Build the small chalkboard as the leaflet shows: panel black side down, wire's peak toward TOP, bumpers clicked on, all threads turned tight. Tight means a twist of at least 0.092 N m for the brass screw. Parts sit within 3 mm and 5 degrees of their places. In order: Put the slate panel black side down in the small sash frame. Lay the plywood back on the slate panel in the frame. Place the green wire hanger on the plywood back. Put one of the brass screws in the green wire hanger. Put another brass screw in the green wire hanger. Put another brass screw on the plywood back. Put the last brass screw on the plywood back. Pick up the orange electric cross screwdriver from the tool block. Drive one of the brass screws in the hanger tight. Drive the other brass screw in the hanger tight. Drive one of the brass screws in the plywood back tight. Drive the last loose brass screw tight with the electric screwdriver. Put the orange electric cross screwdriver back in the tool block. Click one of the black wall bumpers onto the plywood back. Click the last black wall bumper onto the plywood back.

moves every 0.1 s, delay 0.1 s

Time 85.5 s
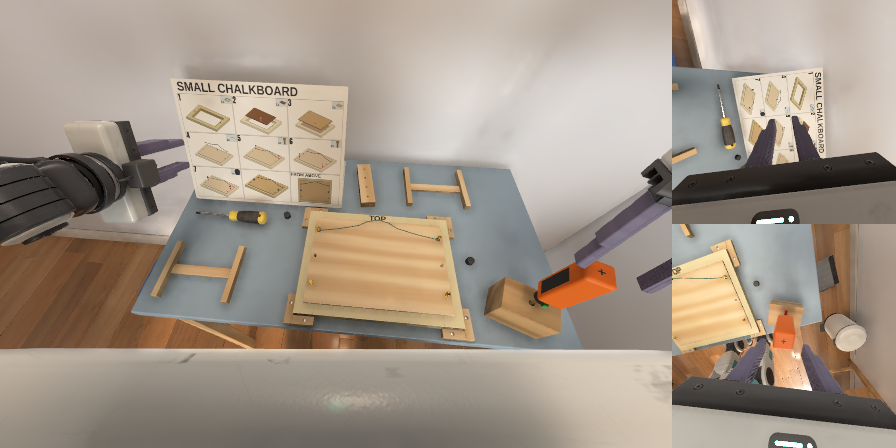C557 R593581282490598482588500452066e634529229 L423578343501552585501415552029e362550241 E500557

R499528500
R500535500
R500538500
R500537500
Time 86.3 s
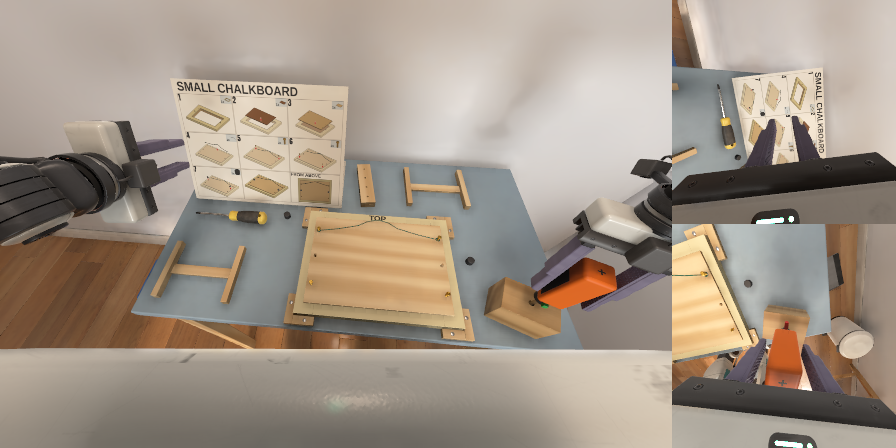C557 R593606282490598481588500453066e634530229 L423578343501552585501415552029e362550241 E500557

hold
hold
R500500500500500500460
R500498500500500500490
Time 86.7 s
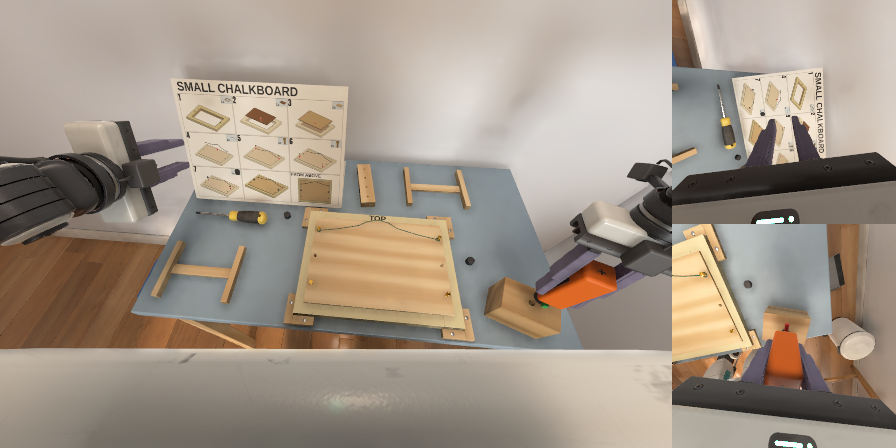C557 R592606282490598482589500453042e634530228 L423578343501552585501415552029e362550241 E500557

R500489500500500500490
R500478500500500500490
R500470500
R500466500
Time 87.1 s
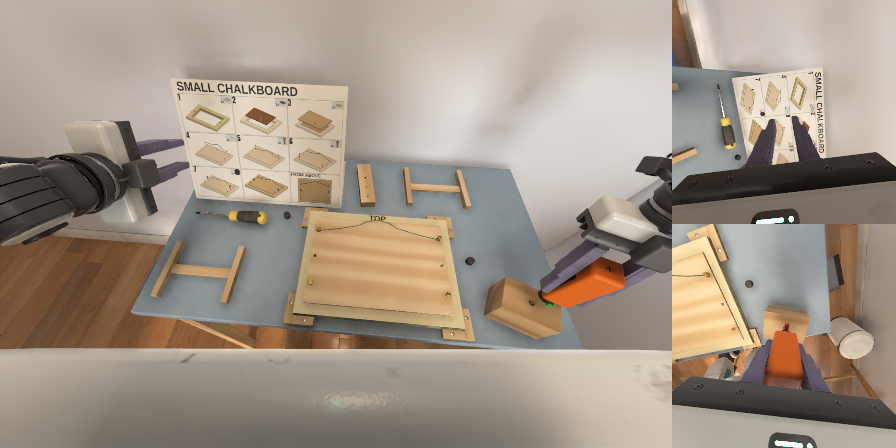C557 R592600282490598482589500453042e634529227 L423578343501552585501415552029e362550241 E500557

R499468501
R498474502499501500500
R492483508499503500500
R485490516499506499500
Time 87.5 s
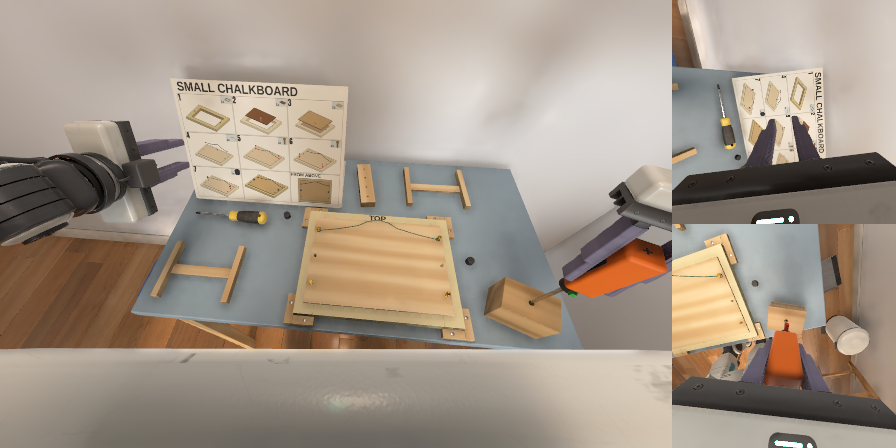C557 R592588283490598482588500452042e634529230 L423578343501552585501415552029e362550241 E500557

R476495526499512498500e495502537 Le500500500
R469499535500518497500e492501546
R466501540500525497500e488502547
R466502540500530498500e486503543
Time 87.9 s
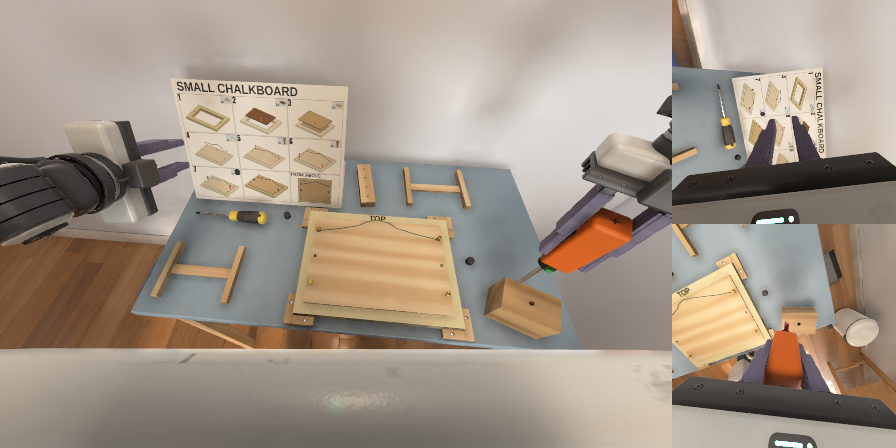C557 R581586295490598483576496435042e630531249 L423578343501552585501415552029e362550241 E500557

R467502541502533499500e487501535
R468503541503533501500e487500529
R470503541503529502500
R473504540503524503500
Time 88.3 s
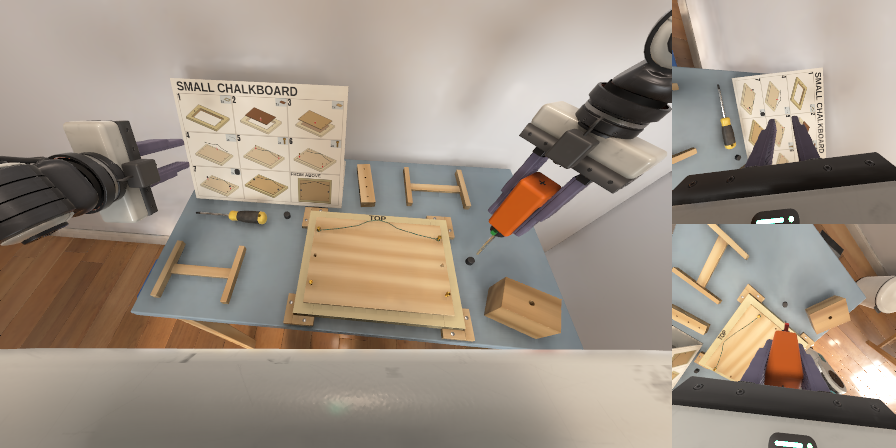C557 R567588313484598490537497407042e624531263 L423578343501552585501415552029e362550241 E500557

R479507532502516502500
R486509521501509501500
R494511510501505501500
R499511503
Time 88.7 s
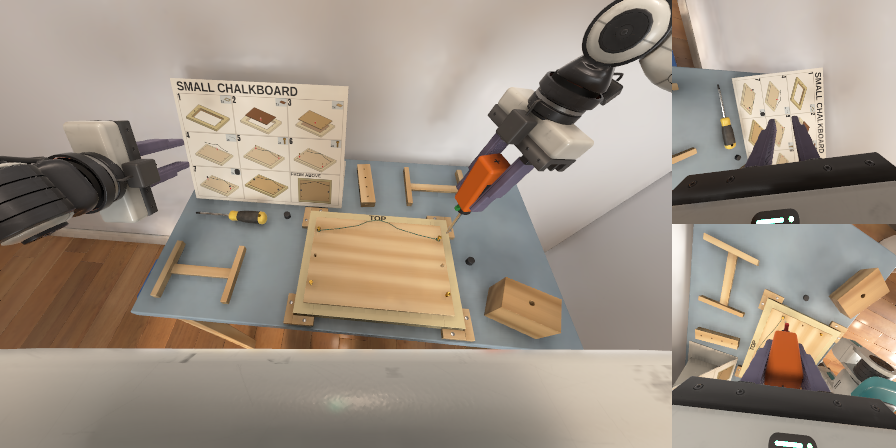C557 R559591325480598496517499401042e620533270 L423578343501552585501415552029e362550241 E500557

R501508500
R500503500
R500500500
hold
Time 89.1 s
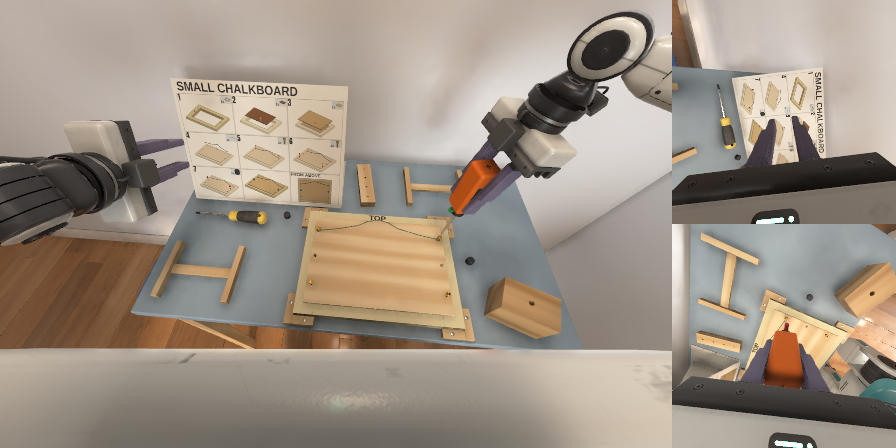C557 R559594325479598497516500401042e620534270 L423578343501552585501415552029e362550241 E500557

hold
hold
R500499499
hold
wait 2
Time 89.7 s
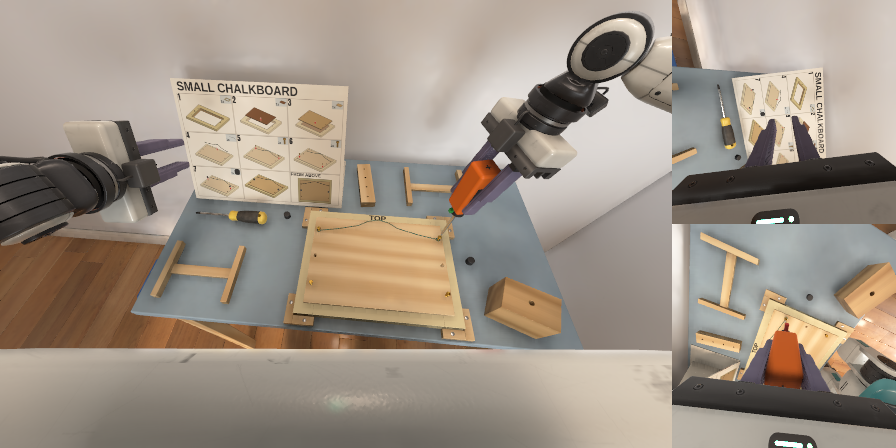C557 R559595325479598497516500401042e620534270 L423578343501552585501415552029e362550241 E500557

R500502499500500499500
R500506499
R500507499
R500505500
R500504500
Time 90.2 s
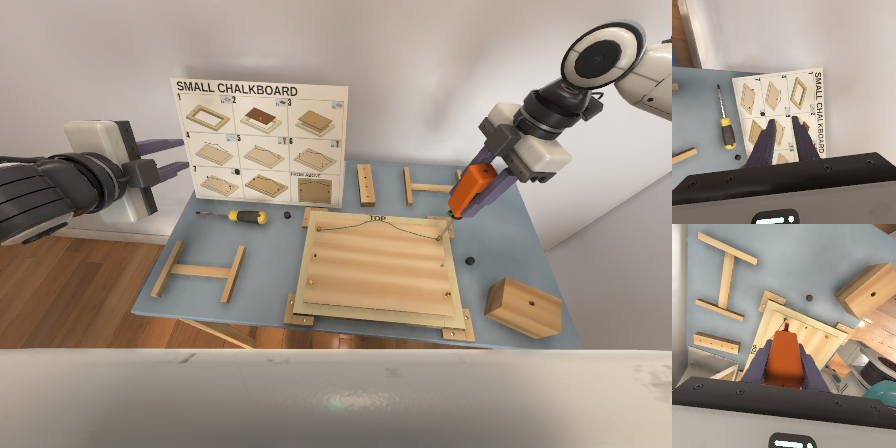C557 R559597325480598497516500401042e620535269 L423578343501552585501415552029e362550241 E500557

R500504499
R500505499
R500506499
R500506499
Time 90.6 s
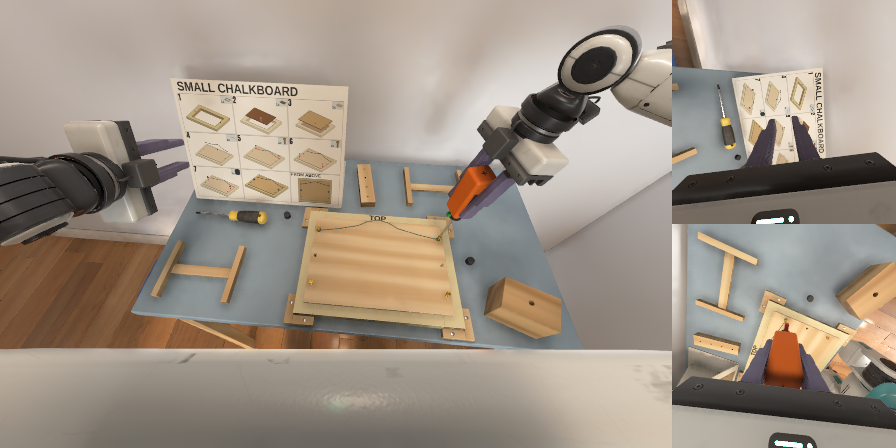C557 R559598325480598497516500401042e620535270 L423578343501552585501415552029e362550241 E500557

hold
R500507499
hold
hold
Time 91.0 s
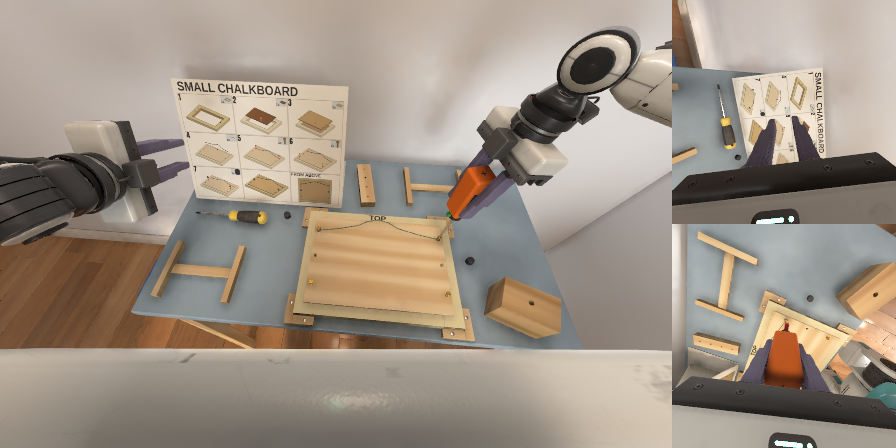C557 R559598325481598497516500401042e620535270 L423578343501552585501415552029e362550241 E500557

R500507499
hold
hold
R500507499
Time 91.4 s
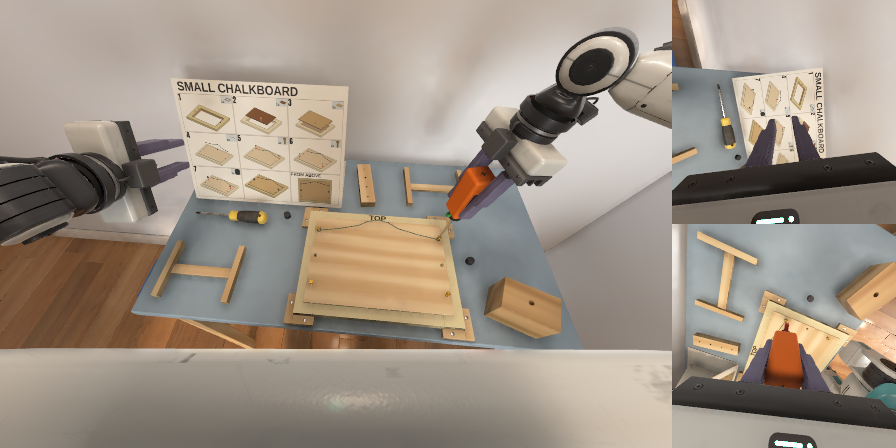C557 R559598325481598497516500401042e620535270 L423578343501552585501415552029e362550241 E500557

hold
hold
hold
R500507499
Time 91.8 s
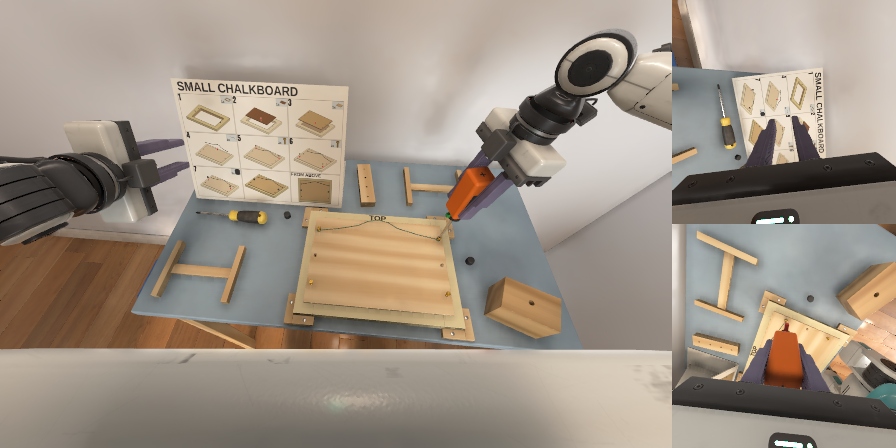C557 R559599325481598497516500401042e620536270 L423578343501552585501415552029e362550241 E500557

hold
hold
hold
R500506499
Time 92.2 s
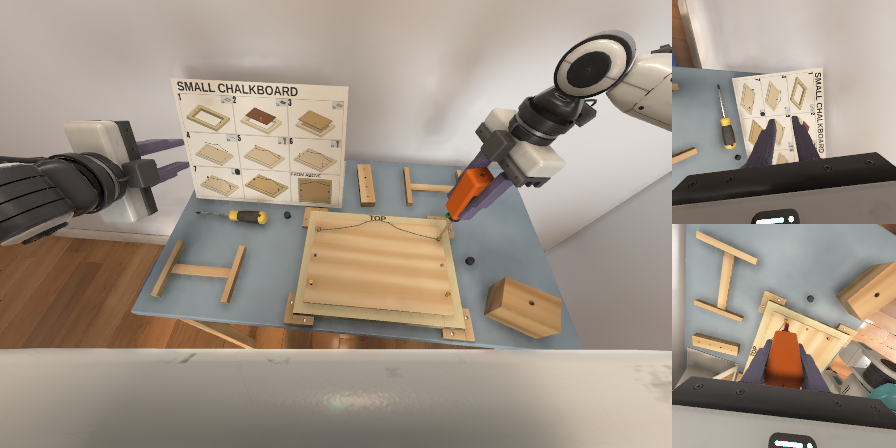C557 R559599325481598497516500401042e620536270 L423578343501552585501415552029e362550241 E500557

R500506499
R500506499
R500507499
hold
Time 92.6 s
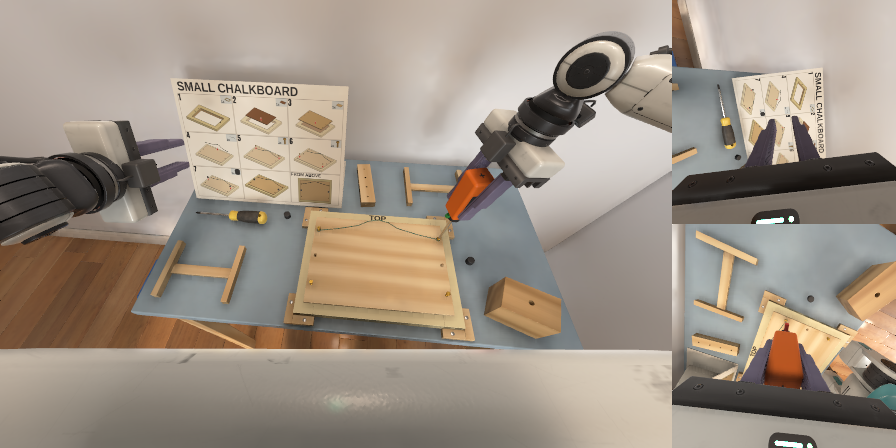C557 R559599325481598497516500401042e620536270 L423578343501552585501415552029e362550241 E500557

hold
hold
R500506499
R500506499
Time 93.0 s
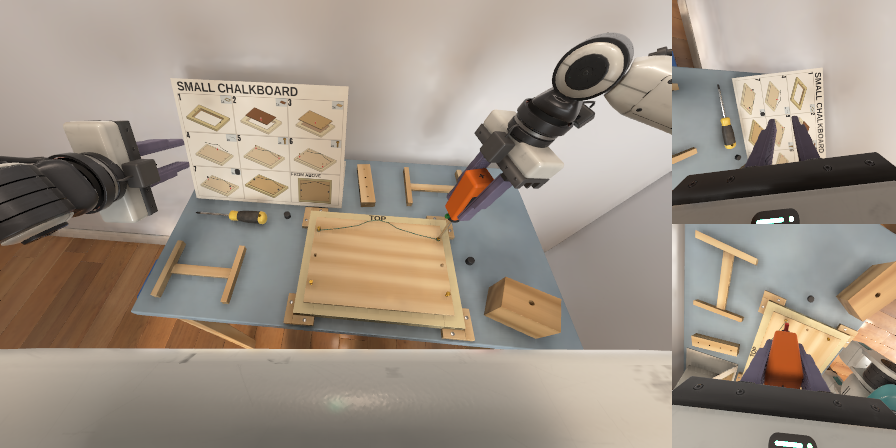C557 R559600325481598497516500401042e620536270 L423578343501552585501415552029e362550241 E500557

hold
hold
hold
hold
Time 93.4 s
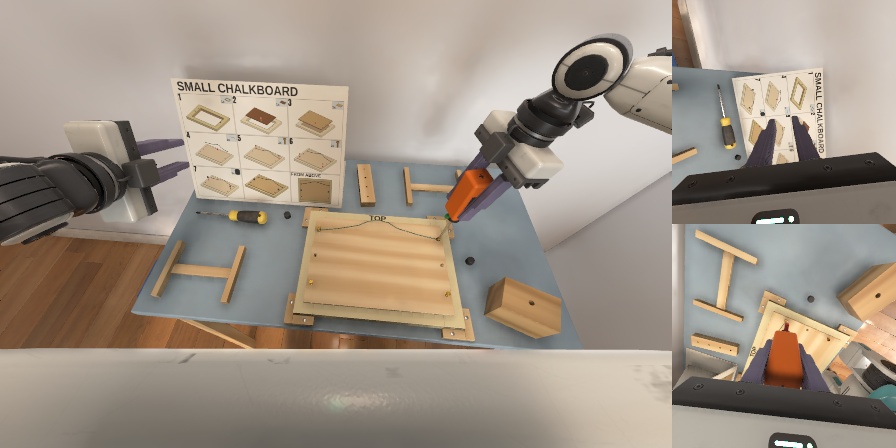C557 R559600325481598497517500401042e620536270 L423578343501552585501415552029e362550241 E500557

hold
hold
hold
hold
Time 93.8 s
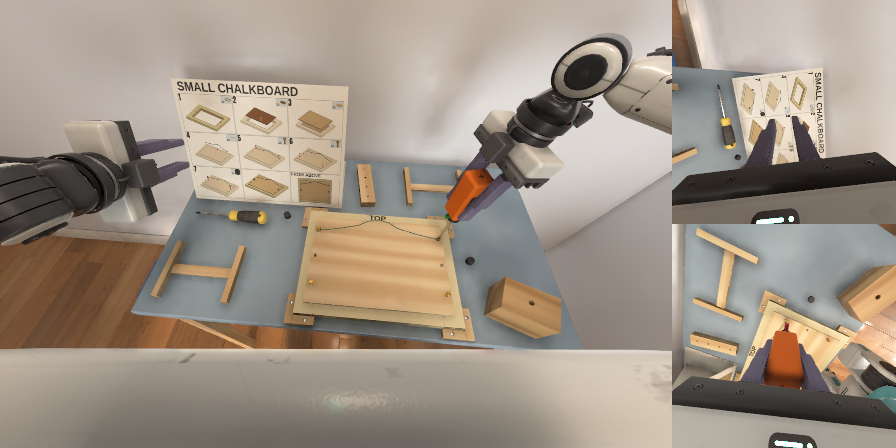C557 R559600325481598497518500402042e620536270 L423578343501552585501415552029e362550241 E500557

hold
R500503499500499500500
R500499499500497500500
R498492499499497500500
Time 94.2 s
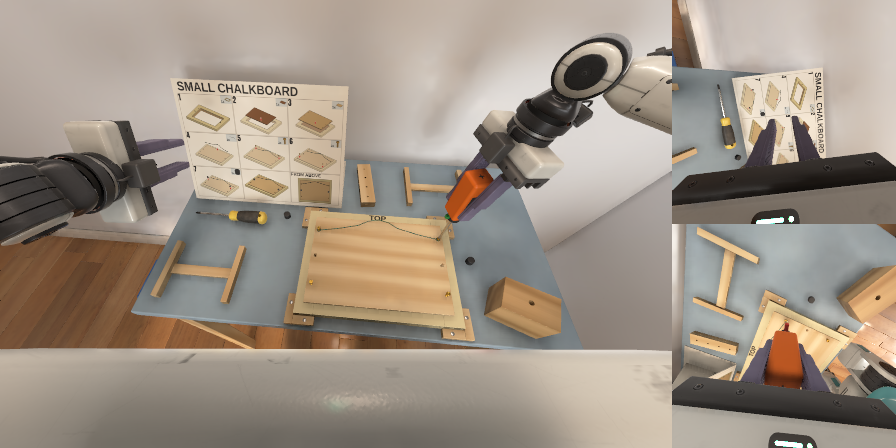C557 R559600325481598497520501402042e620536270 L423578343501552585501415552029e362550241 E500557

R494486500
R482487501e493494510
R469493501e487496517
R456498502e479500525
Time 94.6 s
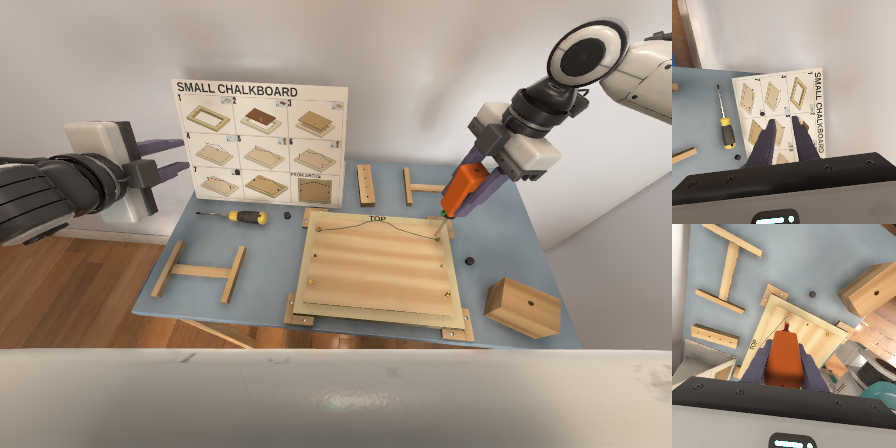C557 R551596325481598496521500402042e616535275 L423578343501552585501415552029e362550241 E500557

R447500503e472501530
R443498504500501501500e466500532
R443497504e465500529
R444497504500502501500e461499528
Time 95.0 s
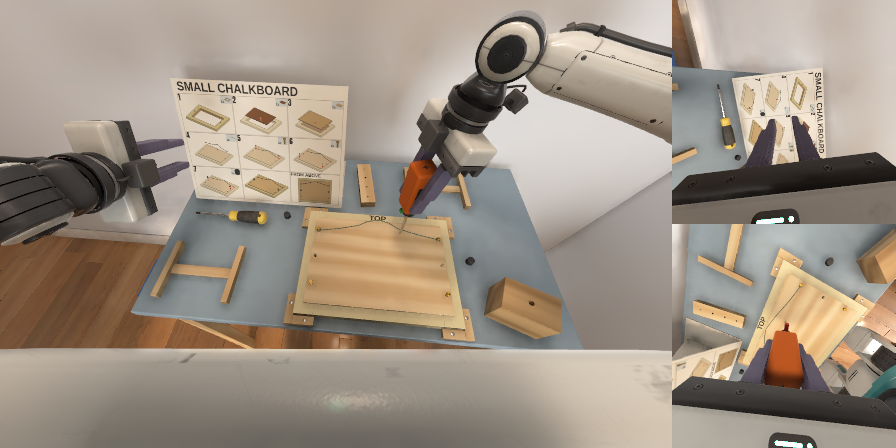C557 R527595327481598495521499402042e602535288 L423578343501552585501415552029e362550241 E500557

R444495505e458498526
R444493506501502500500e456498523
R444491506e454495520
R446490506501502501500e453493517
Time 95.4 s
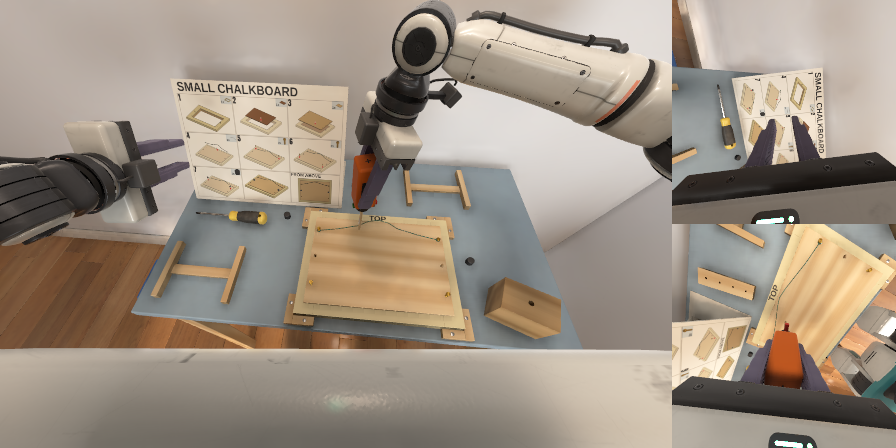C557 R503594329481598496518499402042e583534299 L423579343501552585501415552029e362550241 E500557

R451490506e455493513
R462494505e465496508
R474499504e474499505
R487507502e487504502
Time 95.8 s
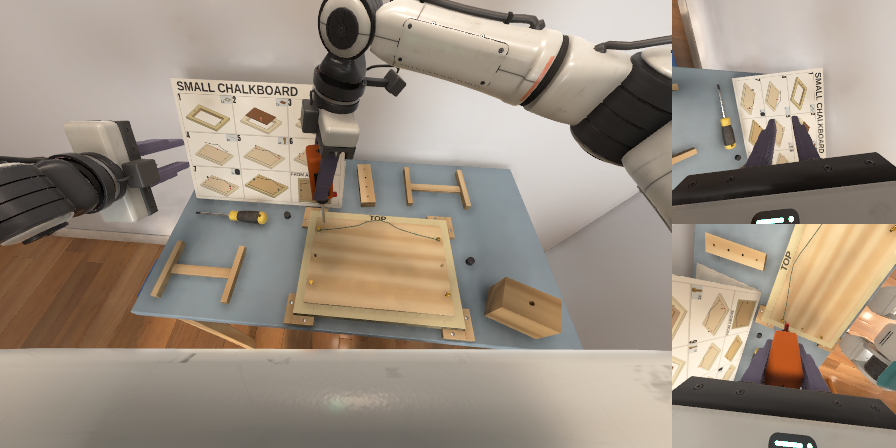C557 R486591332481598496517500401042e567531303 L423578343501552585501415552029e362550241 E500557

R496510501e498506500
R500509500e501503500
Re501500500
hold
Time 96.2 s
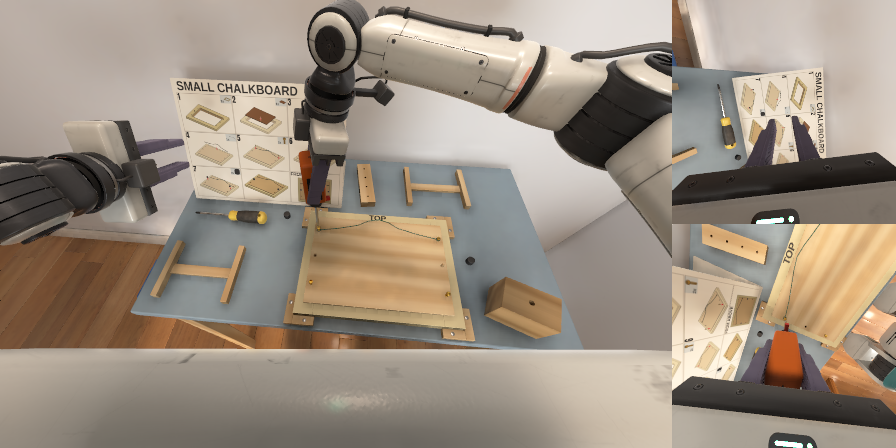C557 R484594332480598497517500401042e566533303 L423578343501552585501415552029e362550241 E500557

R500499500
hold
hold
hold
R501503501500501499500
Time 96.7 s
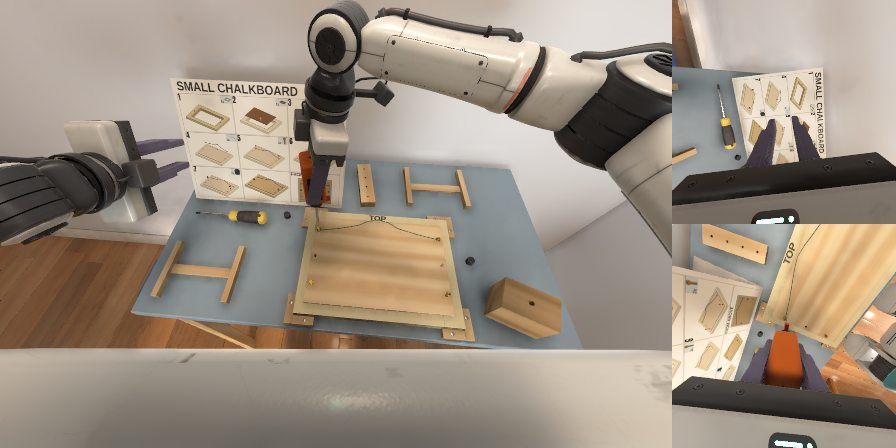C557 R485595332480598497517500401042e566533303 L423578343501552585501415552029e362550241 E500557

R501506502
R501507501
R500505500
R500504500
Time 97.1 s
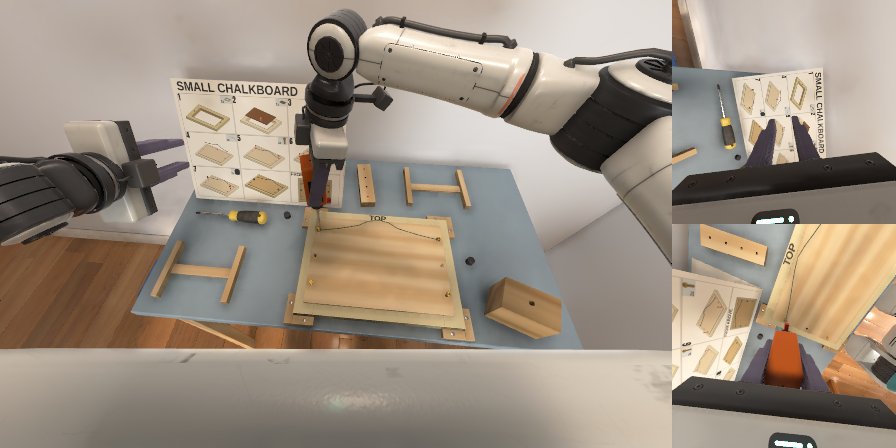C557 R485597332481598497516500401042e566534303 L423578343501552585501415552029e362550241 E500557

R501505500
R501506500
R500507500
R500508500
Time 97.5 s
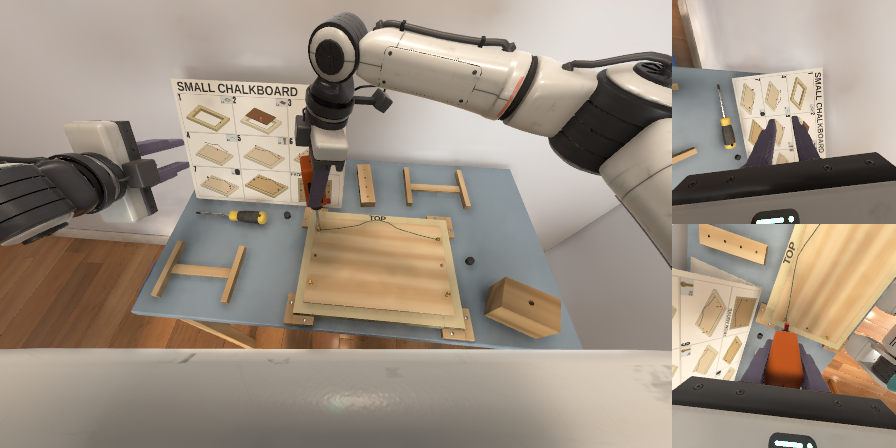C557 R484598333480598497516500401042e565535303 L423578343501552585501415552029e362550241 E500557

hold
R501508500
R501508500
R501508500
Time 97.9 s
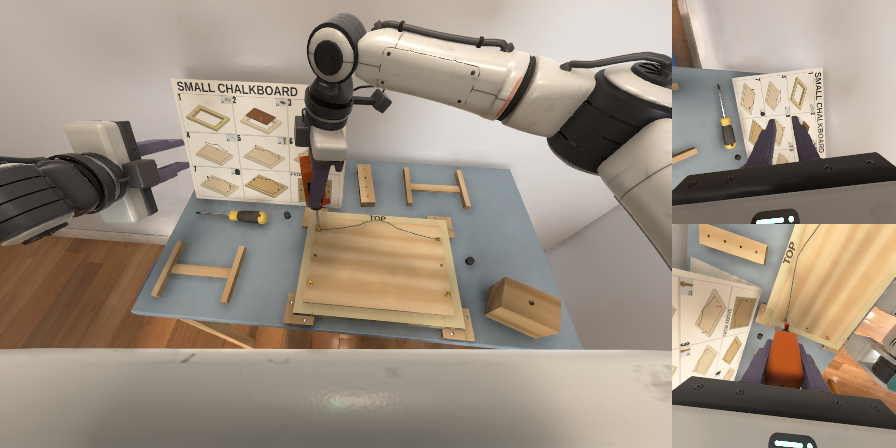C557 R484598333481598497516500401042e565535303 L423578343501552585501415552029e362550241 E500557

hold
R501508500
hold
R501508500
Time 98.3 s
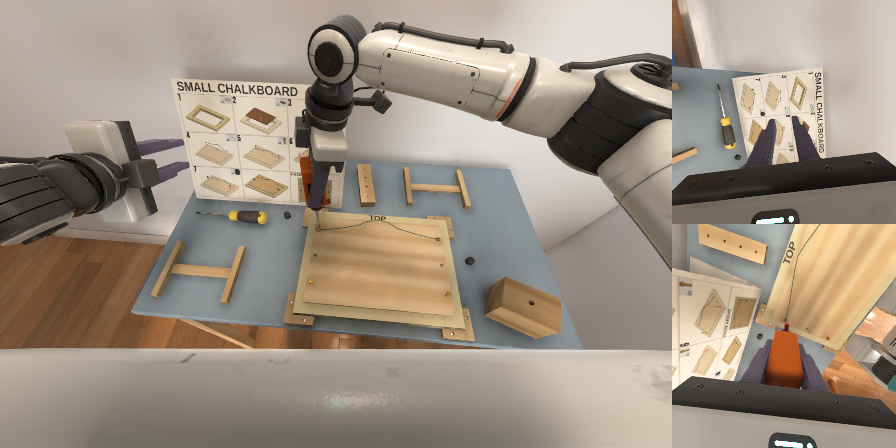C557 R484598333481598497516500401042e566535303 L423578343501552585501415552029e362550241 E500557

hold
R501508500
hold
hold
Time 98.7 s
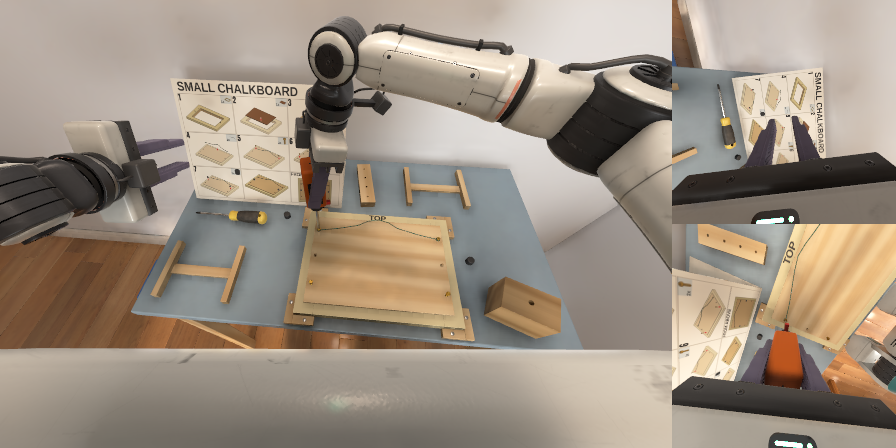C557 R484599333480598497516500401042e566535303 L423578343501552585501415552029e362550241 E500557

hold
R501507500
R501507500
R501507500
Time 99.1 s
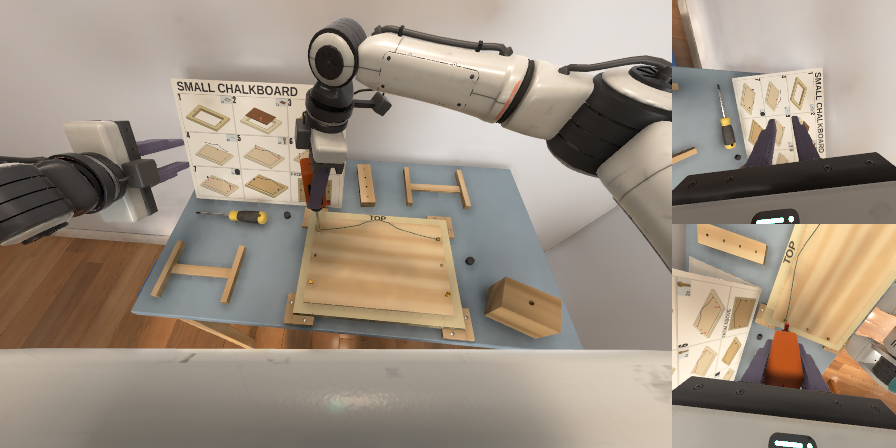C557 R484599333480598497516500401042e566535303 L423578343501552585501415552029e362550241 E500557

R501507500
R501507500
R501507500
R501507500
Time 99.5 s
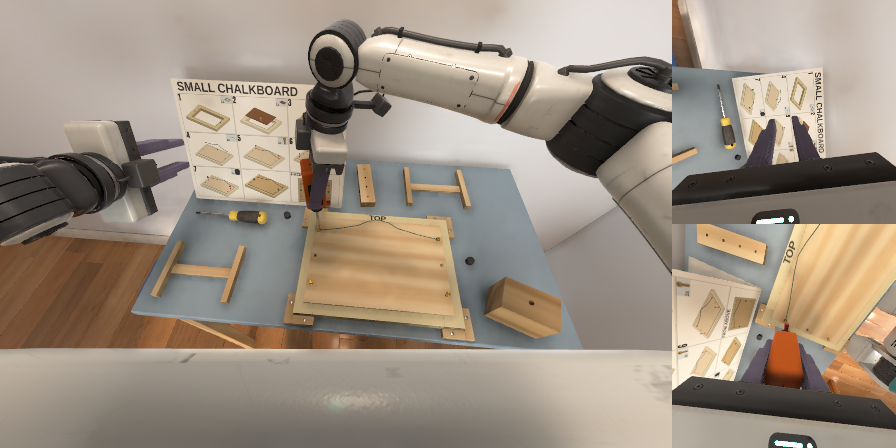C557 R484599333480598497516500401042e566536303 L423578343501552585501415552029e362550241 E500557

R501507500
R501507500
hold
hold
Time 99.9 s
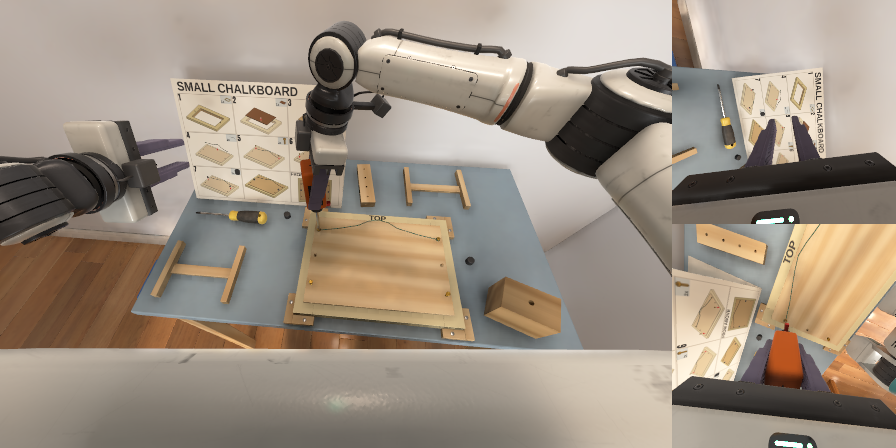C557 R485600333480598497516500401042e566536303 L423578343501552585501415552029e362550241 E500557

hold
hold
hold
hold
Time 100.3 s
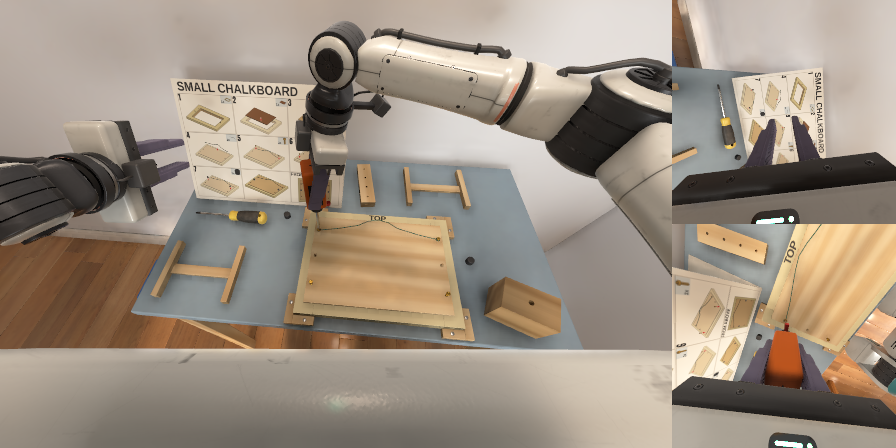C557 R484600333481598497518500402042e566536303 L423578343501552585501415552029e362550241 E500557

hold
hold
R501504500500499500500
R501500499500496500500
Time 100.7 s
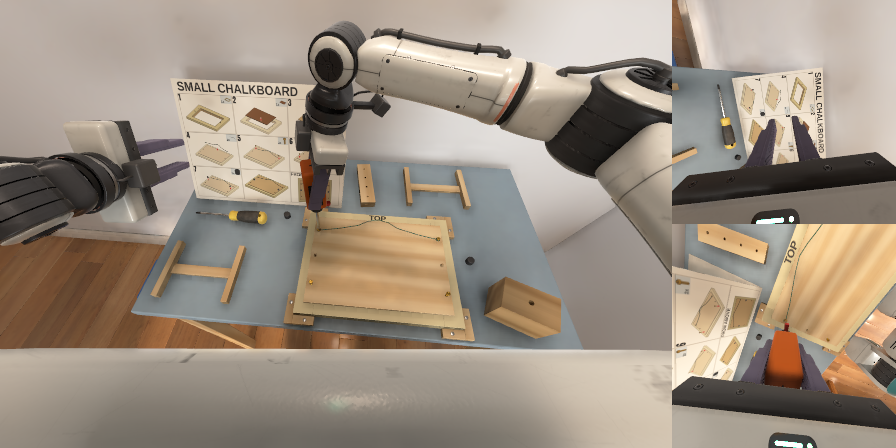C557 R485600333481598496519500402042e566536303 L423578343501552585501415552029e362550241 E500557

R500494498
R500488494
R498489483499500499500
R497494471
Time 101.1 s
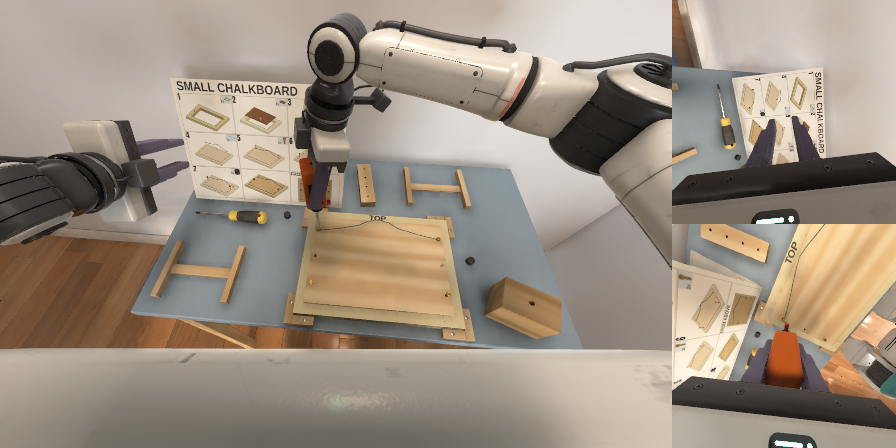C557 R484597329481598496521500402042e566535303 L423578343501552585501415552029e362550241 E500557

R496495459499501499500
R496492451499502499500e508496499
R496489450500503500500e505491500
R496489454500503501500 Le500500500
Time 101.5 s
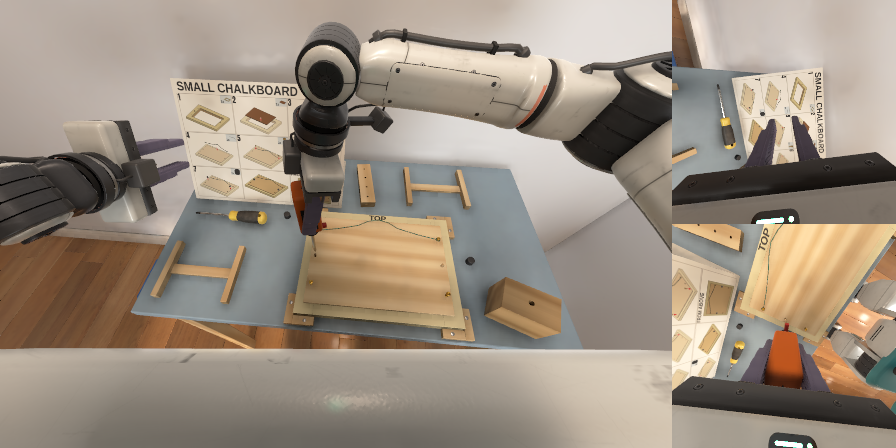C557 R482593309481598497518500402042e569532302 L423577343501552585501415552029e362550241 E500557

R497491463
R498495474
R499505486
R499510496500500500500
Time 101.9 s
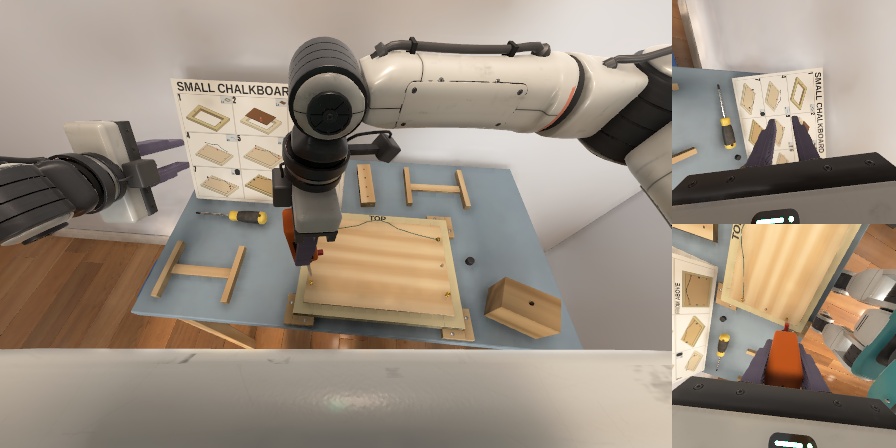C557 R481593298481598497517500401042e569531302 L423578343501552585501415552029e362550241 E500557

R500508500
R500503500
R500500500
R500500500
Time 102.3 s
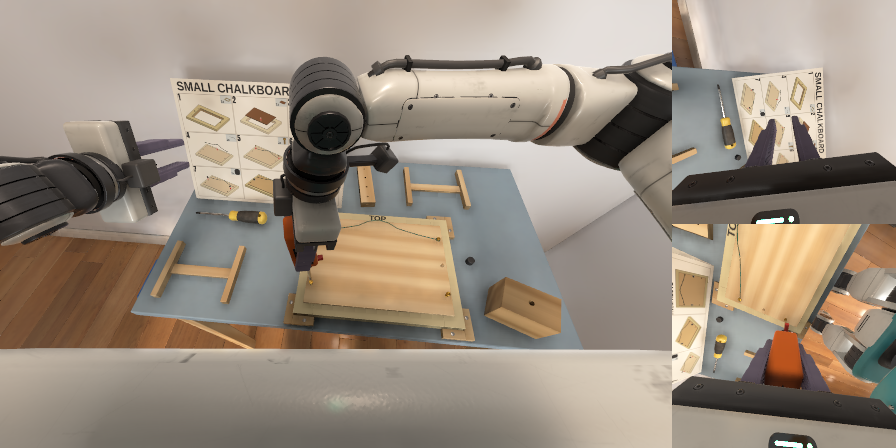C557 R481595297481598497517500401042e569533302 L423578343501552585501415552029e362550241 E500557

hold
hold
hold
R500502500
R500506501500501501500
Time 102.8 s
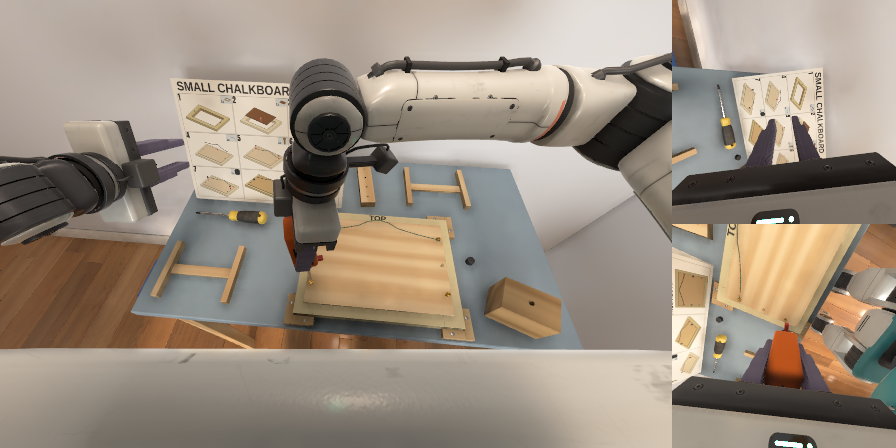C557 R481596297481598497517500401042e569533302 L423578343501552585501415552029e362550241 E500557

R500507501
R500505500
R500504499
R500505500
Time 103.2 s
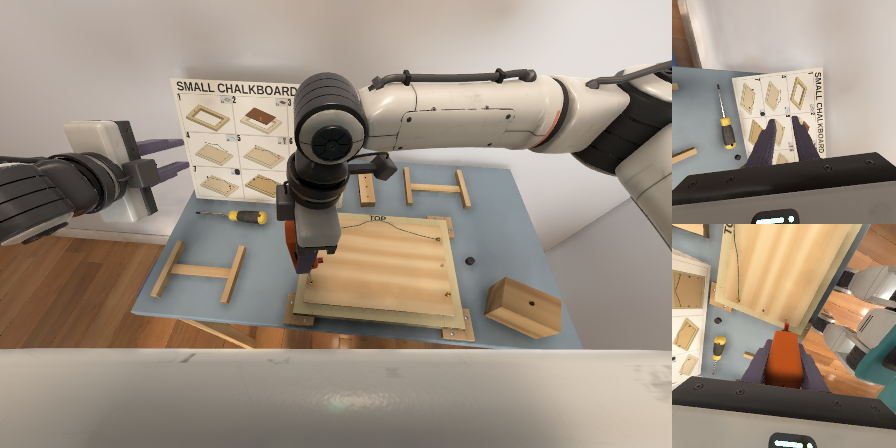C557 R481598298480598497516500401042e570535302 L423578343501552585501415552029e362550241 E500557

R500506500
R500507500
R500508500
hold
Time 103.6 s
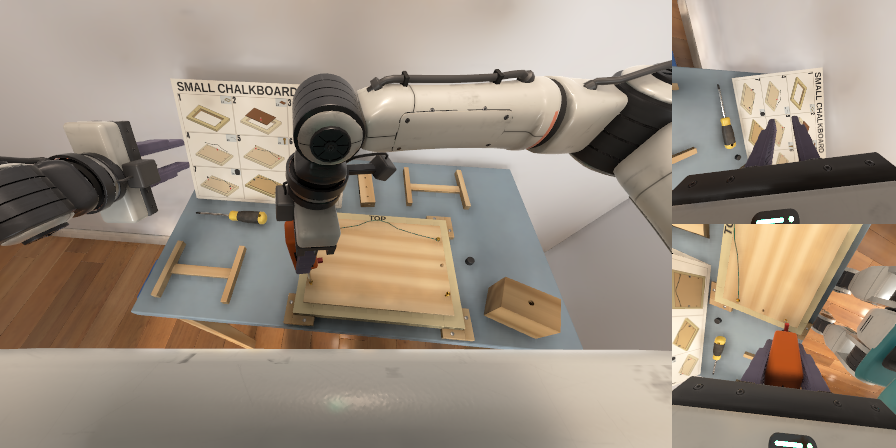C557 R481598298480598497516500401042e569535303 L423578343501552585501415552029e362550241 E500557

R500508500
R500508500
R500508500
R500508500
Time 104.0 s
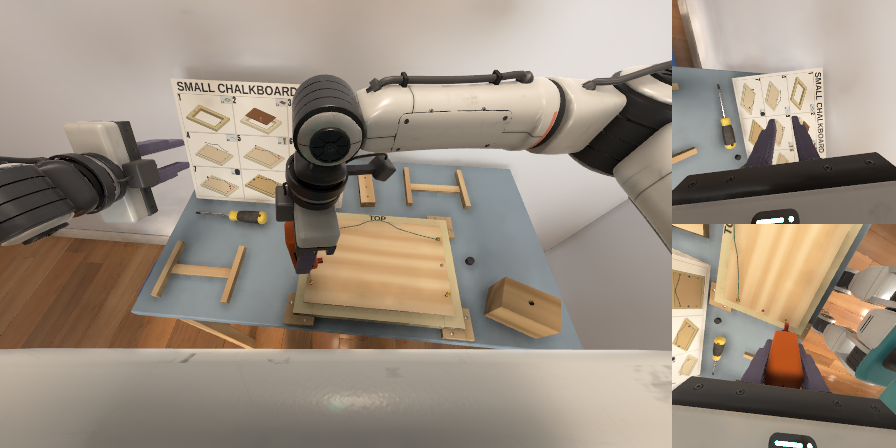C557 R481598298480598497516500401042e569535303 L423578343501552585501415552029e362550241 E500557

R500508500
R500508500
hold
R500508500
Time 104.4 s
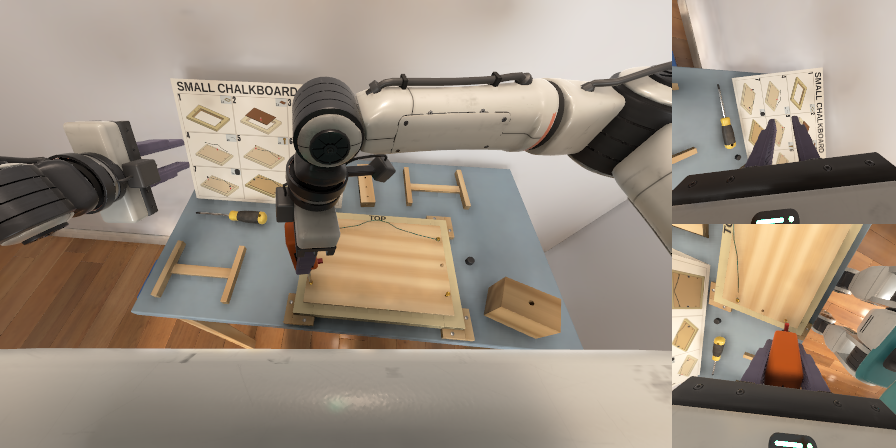C557 R481599298480598497516500401042e569535302 L423578343501552585501415552029e362550241 E500557

hold
hold
R500507500
R500507500
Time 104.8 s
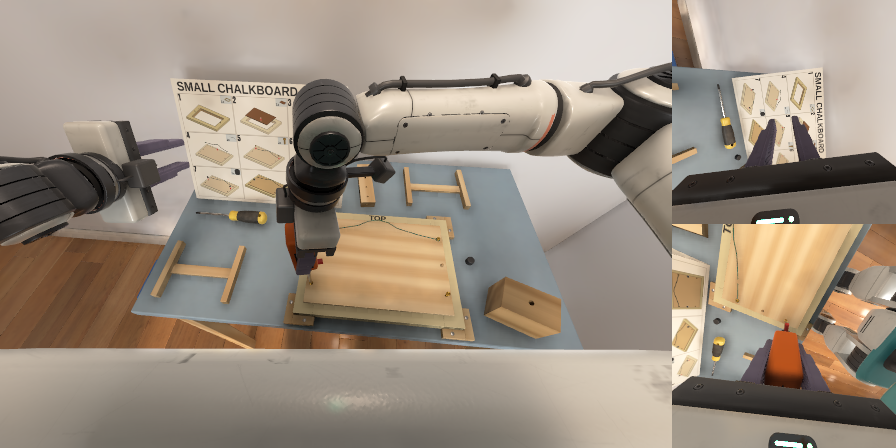C557 R481599298480598497516500401042e569535302 L423578343501552585501415552029e362550241 E500557

R500507500
hold
R500507500
hold
